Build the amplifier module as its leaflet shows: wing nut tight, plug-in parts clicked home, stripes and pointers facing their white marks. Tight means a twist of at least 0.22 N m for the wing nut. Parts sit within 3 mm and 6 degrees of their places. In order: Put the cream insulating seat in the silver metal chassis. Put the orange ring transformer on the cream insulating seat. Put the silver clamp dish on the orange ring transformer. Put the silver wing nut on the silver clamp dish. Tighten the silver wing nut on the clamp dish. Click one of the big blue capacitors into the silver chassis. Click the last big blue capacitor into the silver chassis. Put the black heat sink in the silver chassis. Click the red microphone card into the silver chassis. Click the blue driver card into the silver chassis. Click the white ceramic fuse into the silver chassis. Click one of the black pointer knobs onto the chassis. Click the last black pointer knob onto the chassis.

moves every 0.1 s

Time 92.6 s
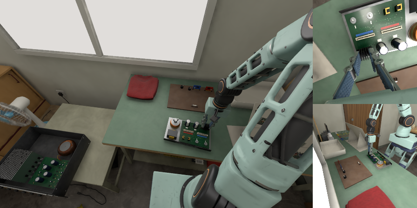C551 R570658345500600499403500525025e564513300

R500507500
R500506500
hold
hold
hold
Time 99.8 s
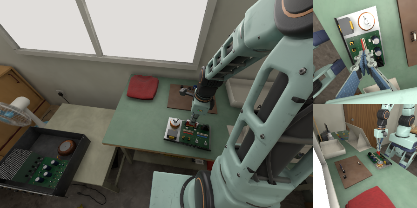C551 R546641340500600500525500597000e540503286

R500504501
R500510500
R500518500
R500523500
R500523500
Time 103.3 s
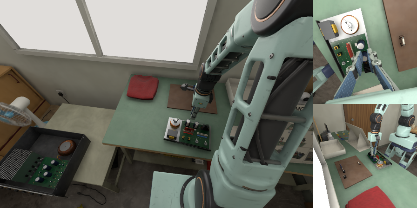C551 R551646356500600500524500597016e543509300

R518496557
R519499559501498500500e513523533
R518501558501498500500e513526533
R518502557501498499500e511529533
R519503558501498499500
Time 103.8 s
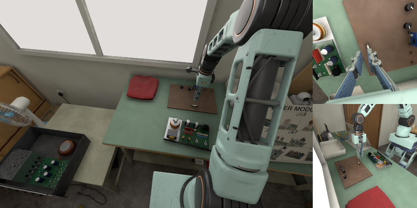C551 R561645387500600499521501598016e549523319

R519505559501498500500
R518506557502498500500
R516507553502498500500
R514507546502498500500
R512507537
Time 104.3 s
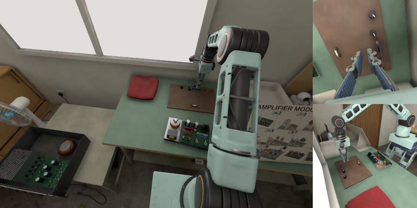C551 R570648416499600499517501599016e554547336

R509507529501499499500
R506505520
R503503511
R502501504
hold
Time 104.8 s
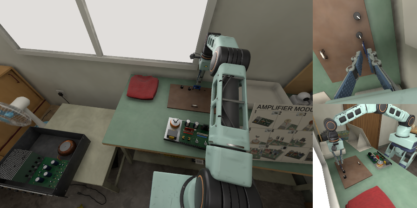C551 R573650425500600500516500599016e555560342

hold
hold
R500503500
R500508501
R500512500
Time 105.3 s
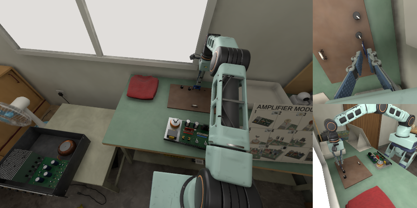C550 R573652425500600500516500599016e555560342

R500514500
R500512500
R500510500
R500505500
hold
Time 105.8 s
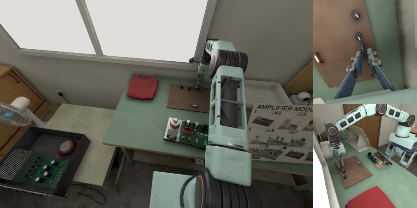C551 R573657425500600500516500599016e555563343

hold
R500500500501500500484
R500500500
hold
hold
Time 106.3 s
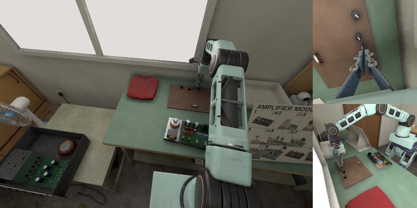C551 R573657425500600501516499599001e555562342

hold
hold
hold
hold
R500494500
R500487499
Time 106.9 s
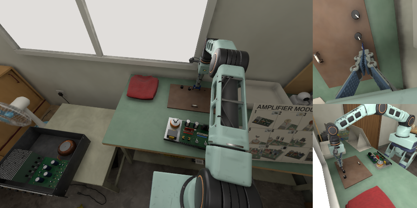C551 R573656425500600501516499599000e555562342

R500478496
R499473490
R497472475
R496474459499501500500
R495480446
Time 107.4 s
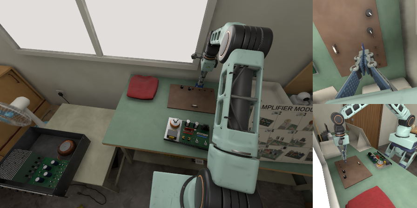C550 R572642412501600502517498599000e554542334

R494486440499502500500e498448461
R494492436
R494495435498502501500
R493498436498502501500
R493500436498502500500
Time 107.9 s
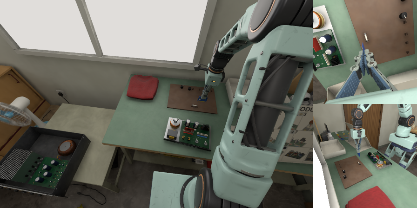C551 R568639378500600502520498598000e551517311

R493502436498502500500
R494504436498503501500
R495506440
R495507444499502500500
R495507454
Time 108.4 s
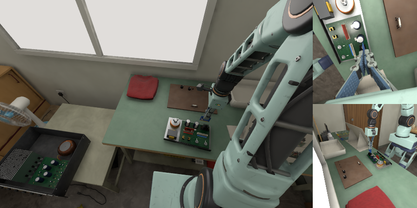C550 R565642346500600501524499597000e547506292

R496507463499501500500
R498506475
R499504484499501500500
R499502493
R499501497
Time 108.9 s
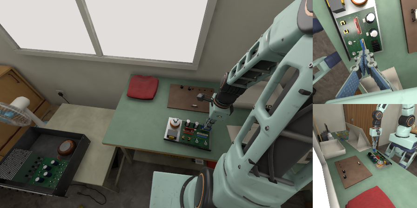C551 R564644335500600500525499597000e546503286

hold
hold
R500506500
R500512500
R500519500
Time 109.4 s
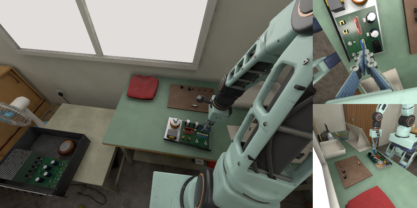C551 R564648335500600500525500597000e547504289

R500521500
R500517500
R500511500
R500509500
R500508500
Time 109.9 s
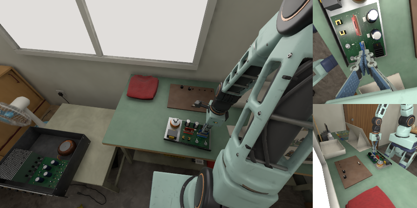C550 R564655335500600500525500597000e550508296

R500508500
R500510500
R500512499
R500511499
hold
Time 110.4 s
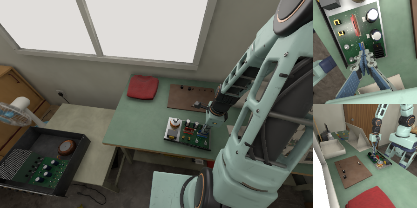C550 R564657336500600501526499597001e550509299

hold
R500506499
R500502499
R500500499
R500499499
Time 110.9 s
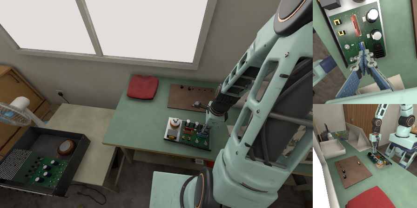C551 R564657335500600500525500597000e550509298

hold
R500499500
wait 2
R500499500500500500510
R500499500500500500505
R500494500
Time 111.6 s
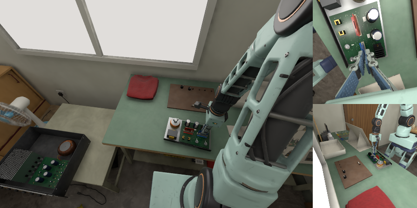C551 R564657335500600500525500597010e550509298

R500488502
R500483510500500502500
R500482521501499505505
R500487536502498509500e519505504
R500494548503498512500
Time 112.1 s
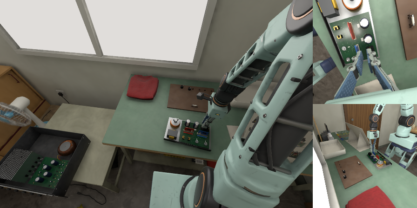C550 R564649344493600502524500597016e552508295

R500502557503498515500
R499507561504497518500
R499510559505497518500
R500512553505497517500
R499512544504497517500
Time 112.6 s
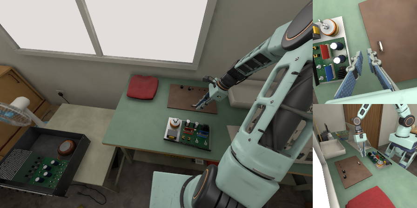C550 R564652375464593506518501598016e572524311

R500513534503498515500
R500510523503499511500
R499508514503499507500
R500505506
hold
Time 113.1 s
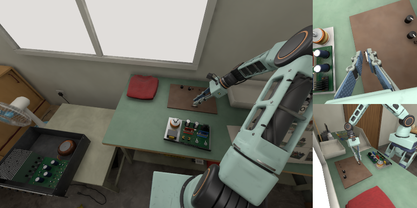C551 R564656386448585508515500599016e582538318

hold
R500500500
hold
R499503501
R499507501
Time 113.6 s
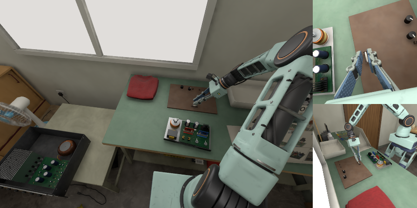C551 R564657386448585508515500599016e582539318

R499512500
R499514500
R500512500
R500508500
R500504500
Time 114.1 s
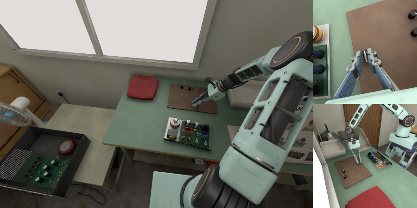C551 R563663386448585508515500599016e583542320

hold
hold
R500500500500500500484
hold
hold
hold
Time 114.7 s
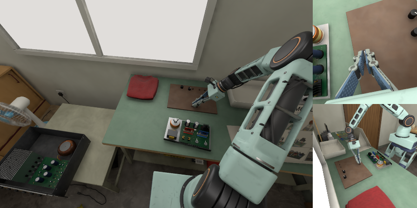C551 R563663386448585508515500599006e583542320

hold
hold
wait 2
R500494500
R500487500
R499478496e498485489
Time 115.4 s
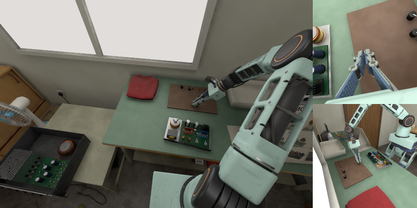C551 R563660386448585509515499599005e583541319

R496472490500501500500
R492468477
R486470463499501501500
R482478452499502501500
R479485444499502501500
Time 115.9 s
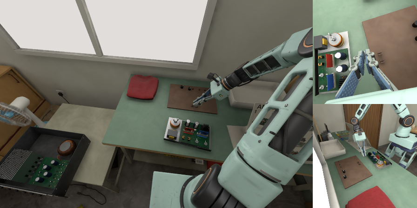C551 R558646371448585510518499598005e578523305

R477492441499502500500
R477498441499502500500
R478503443499502501500
R481506449499502501500
R484508457499502500500e498492482
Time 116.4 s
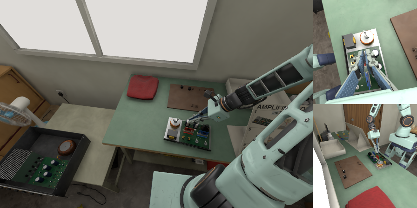C551 R546645341449585513523499597005e571511288

R488508466e501495487
R492507476499501500500e501498493
R494506486
R497503493
hold
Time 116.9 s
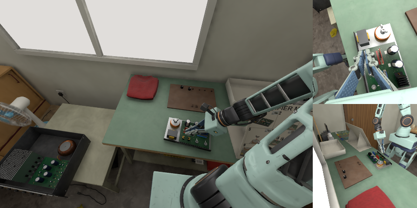C551 R542649329449585514525500597005e571509284

hold
hold
R500506501
R499512501
R499519500
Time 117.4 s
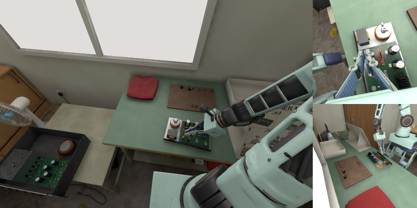C551 R541652329449585513525500597005e574511286

R500523500
R500521500
R500516500
R500510500
R501508501
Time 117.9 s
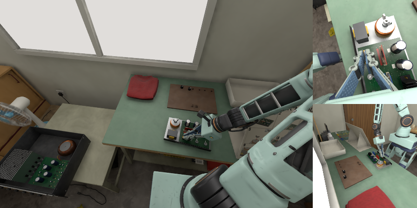C550 R541661329449585513525500597005e583519291

R501508501
R501508501
R500507500
hold
hold
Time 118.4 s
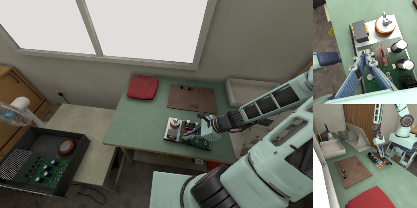C550 R541662330449585514525500597005e585520292

hold
R500503501
R500502501
R500501501
R500500501
hold
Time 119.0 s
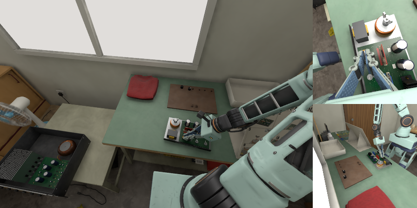C550 R541662329449585513525500597005e584520292

hold
R501500501500500500510
hold
hold
hold
